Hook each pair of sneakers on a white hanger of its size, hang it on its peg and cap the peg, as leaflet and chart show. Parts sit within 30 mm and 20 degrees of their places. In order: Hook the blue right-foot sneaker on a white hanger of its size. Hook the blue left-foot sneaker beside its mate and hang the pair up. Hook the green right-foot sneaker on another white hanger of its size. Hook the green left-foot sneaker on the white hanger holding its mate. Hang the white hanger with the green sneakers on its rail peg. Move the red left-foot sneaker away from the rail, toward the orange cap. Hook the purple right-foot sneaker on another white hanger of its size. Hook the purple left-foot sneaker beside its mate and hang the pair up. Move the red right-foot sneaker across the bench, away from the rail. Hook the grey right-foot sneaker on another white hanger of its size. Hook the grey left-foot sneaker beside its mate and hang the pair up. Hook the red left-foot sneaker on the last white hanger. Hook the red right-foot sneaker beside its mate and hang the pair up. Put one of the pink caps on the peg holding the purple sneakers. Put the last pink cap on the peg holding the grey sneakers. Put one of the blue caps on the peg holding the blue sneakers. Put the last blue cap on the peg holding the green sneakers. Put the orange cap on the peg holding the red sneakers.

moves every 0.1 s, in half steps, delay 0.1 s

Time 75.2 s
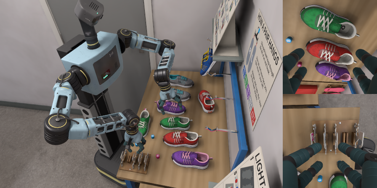C543 R467726391497600493403499526026t519479631i519521631m481521631r481479631e404642365 L520715444518596480598485515085t518551631i519450631m481450631r481550631e523668531

R504500498 L517528514499426520500
R504500498 L520528514500426518500
R504500498497500500500 L520528514503426518500
R504502498 L520528514504428517500
R504504498 L518530513504430514500
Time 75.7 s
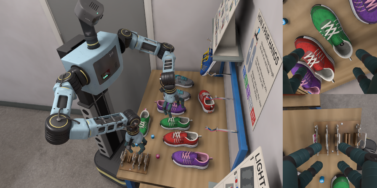C543 R468726390498600492404500527026t519479631i519521631m481521631r481479631e405642365 L524721447511599489574499567085t518551631i519450631m481450631r481550631e521672530

L517530511505434512500
R501504498 L513528509505442510500
R500504500 L510524506505452507500
R500506500 L509520505505462504500
L507514504503474503500
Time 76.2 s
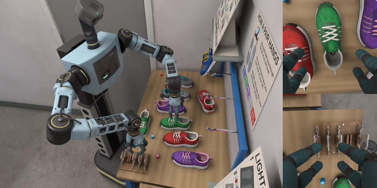C543 R469728390497600492404500527026t519479631i519521631m481521631r481479631e406643365 L528728449506600497536501593085t518551631i519450631m481450631r481550631e519676528

R499502502 L505508504502484501500
L502504501500492500500
hold
L499500502
hold
hold
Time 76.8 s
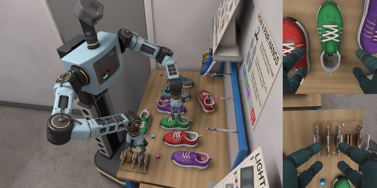C543 R469728390498600492404500527026t519479631i519521631m481521631r481479631e406643365 L529730449505600499527500596085t518551631i519450631m481450631r481550631e518677526

hold
hold
L497498500
R497500500
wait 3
R499502502t500504500i500496500m500496500r500505500 L503506503
R499508502 L506514502
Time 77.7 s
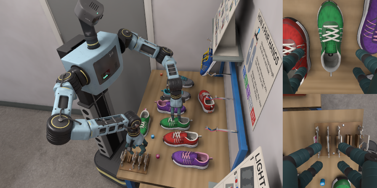C543 R469728389498600492404500527026t519479631i519521631m481521631r481479631e406643365 L529730449505600499527500596085t518551631i519450631m481450631r481550631e518677526

R502518501t500504500i500496500m500496500 L514526502500498494500
R502526501500498500500i500495499m500495499r500505499 L521540500498498490500
R502534501t500510497i500483494m500483494r500516494 L528552498496498486500
R501540498t500504499i500494498m500494498r500507498 L531560495495498485500
R502542501498498499500t500498501i500503502m500503502r500496502e520514504 L528562495495500485500
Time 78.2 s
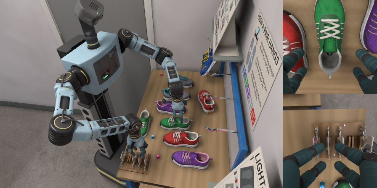C543 R469733389497600492404499526011t519486630i519513630m481513629r481488630e408645365 L533737449510599498526499597085t518551631i519450631m481450631r481550631e517679526

R500542500i500508503r500491503e522514505 L521562497496500486500
R499536502e517512504 L514554499
R499530502 L510544501497500495500t500495500i500505500m500505500r500495500
R499520502 L504530501
R499514502m500501500 L500520503t500494500i500505500r500495500
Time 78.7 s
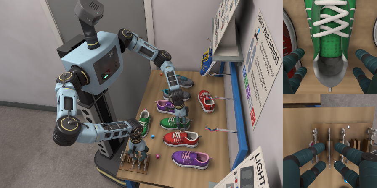C543 R469742389498600491403500526015t519484631i519515631m481515631r481485631e411648366 L538749447518598496525499597083t518550631i519450631m481451631r481550631e514682524

Lt500496500i500505500m500505500r500495500
L499504502t500492500i500511500m500511500r500489500
Lt500498500i500502500m500503500r500497500
hold
Li500497500m500497500r500503500
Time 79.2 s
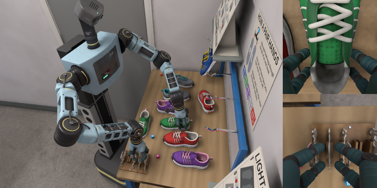C543 R469744389498600491403500525015t519484631i519516631m481516631r481484631e412648366 L538752447518598495525500597064t518540631i519460631m481460631r481540631e514683524

Lt500493500i500506500m500506500r500494500
R499500502 Lt500488500i500512500m500512500r500488500
Rt500505500i500496500m500494500r500504500 Lt500488500i500512500
Lt500501500i500512500r500488500
Rt500505500i500496500r500504500 Lt500495499i500508499m500508499r500493499
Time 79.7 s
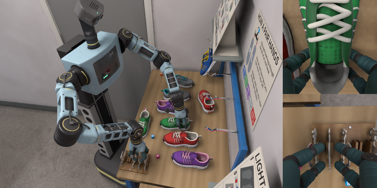C543 R469744389498600491403500526014t519485631i519515631m481515631r481485631e412649366 L538752447518598495525500597054t518535631i519465631m481465632r481533631e514683524

Rt500505500i500496500m500494500r500505500 Lt500483496i500525493m500525493r500477493
Rt500505500i500496500m500494500 Lt500471492i500538485m500539485r500462485
Rt500505500i500496500m500494500r500504500 Lt500470490i500542482m500542482r500459482
Rt500501500i500496500m500499499r500505500
Rt500500499i500496500r500505500 Lt500476492r500465484
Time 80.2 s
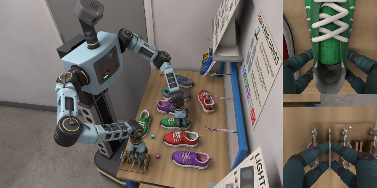C543 R469744389498600491403500525001t519492632i519509631m481508632r481491631e412649366 L538752447518598495525500597040t518528630i519472630m481472630r481526630e514683524

Rt500511494i500486493m500483491r500514493 Lt500479493i500534485
Rt500521488i500473482m500468480r500527482 Li500531485m500533484
Rt500527482i500464471m500460469r500536471
Rt500526484
Ri500465473m500462470
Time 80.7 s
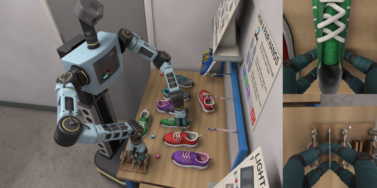C543 R469744389498600491403500525000t519494630i519506630m481506631r481494630e412649366 L538752447518598495525500597030t518524629i519478629m481477629r481522629e514683524

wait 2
R499488502 L500494503
R499474502 L499488504
R499450502 L499478504500502500500
R499428502 L497470503499506502500
R499408502500504500500 L496456499495520506500
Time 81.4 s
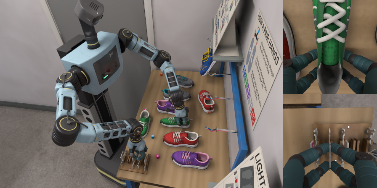C543 R469738389498600491403500525000t519494630i519506630m481506631r481494630e410647366 L538750448518598495526500597030t518524629i519478629m481477629r481522629e514683525

R500400503500508500500 L492444494489536509500
R500410506500516500500e483466499 L489432488484552513500
R501426508500524500500e490472499 L486424483481564513500
R500442513502530501500e499480502 L483422477477570512500
R498450514503534500500e499482502 L479424472474572509500
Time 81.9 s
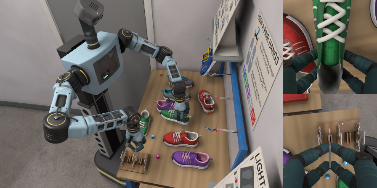C543 R470719389498600491407501536000t519494630i519506630m481506631r481494630e404640365 L536736445507598481557512581030t518524629i519478629m481477629r481522629e517679530

R496454517501536498500 L478428468471572507500
R496454520501538498500 L476430466468572504500
R496458523500540500500 L475432468465570501500
R495460525500540500500 L473434467463568497500
R496460526501542498500 L473436467460566495500
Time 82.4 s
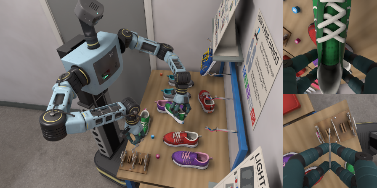C543 R469709393497600493421502562000t519494630i519506630m481506631r481494630e403636365 L530721437487591460590528534030t518524629i519478629m481477629r481522629e520675534

R496462526501542498500 L473436464458566493500
R496462526501544498500t500524485i500465472m500462471r500535471 L470438464457564489500
R495462527501544498500 L467438462455562488500
R495462527501544498500 L467440462453560484500
R495464527503546500500 L467442462452558483500
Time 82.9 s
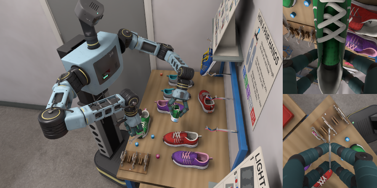C543 R469700399497600495446503584000t519494630i519506630m481506631r481494630e404634366 L523707428468576444595523477030t518524629i519478629m481477629r481522629e520675532

R497464529503546500500e513482506 L466444460449554480500
R497464529503548500500e509478505 L464444459447552479500
R498464527500548500500 L461444459444550476500
R498464527500550500500 L461444459443548475500
R498464527503552500500 L461446459441544474500
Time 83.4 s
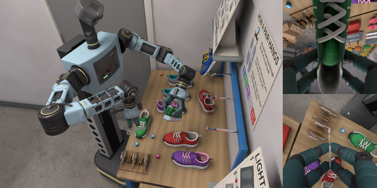C543 R468692405496600497481502598000t519494630i519506630m481506631r481494630e405630367 L515694418452557433577491437030t518524629i519478629m481477629r481522629e518677527

R499464528503552500500 L460448458440540472500
R501464527503552500500 L457450458438538471500
R502464525503552500500 L455452457437534470500
R502464525503554500500e509478508 L454454458436530467500
R501464524503556503500e509478508 L451456459435528466500
